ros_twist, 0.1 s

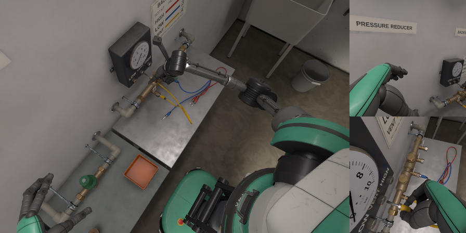R 568 -260 287, 47 44 -77, 0 -87 -50, 1, tips 17 35 124, 16 57 125, 7 45 63, -10 43 56, -22 42 51. L 458 224 488, 21 -73 -65, -91 9 -40, 96, tips 15 12 123, 21 -106 124, 4 -106 125, -13 -107 122, -28 -104 102. Base. Camera 273 119 990, 17 -37 -91, -83 -55 7

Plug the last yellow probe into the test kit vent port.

right_twist: {linear: {x: 0.000, y: -0.001, z: -0.010}, angular: {x: 0.00, y: 0.00, z: 0.00}}
right_gripper: {position: 0.000}
right_thumb: {thumb_x: 0.000, thumb_y: 0.000, thumb_z: 0.000}
right_index: {index_x: 0.000, index_y: 0.000, index_z: 0.000}
right_middle: {middle_x: 0.000, middle_y: 0.000, middle_z: 0.000}
right_ring: {ring_x: 0.000, ring_y: 0.000, ring_z: 0.000}
right_little: {little_x: 0.000, little_y: 0.000, little_z: 0.000}
left_twist: {linear: {x: 0.000, y: 0.000, z: 0.000}, angular: {x: 0.00, y: 0.00, z: 0.00}}
left_gripper: {position: 0.096}
left_thumb: {thumb_x: 0.000, thumb_y: 0.000, thumb_z: 0.000}
left_index: {index_x: 0.000, index_y: 0.000, index_z: 0.000}
left_middle: {middle_x: 0.000, middle_y: 0.000, middle_z: 0.000}
left_ring: {ring_x: 0.000, ring_y: 0.000, ring_z: 0.000}
left_little: {little_x: 0.000, little_y: 0.000, little_z: 0.000}
cmd_vel: {linear: {x: 0.000, y: 0.000}, angular: {z: 0.00}}
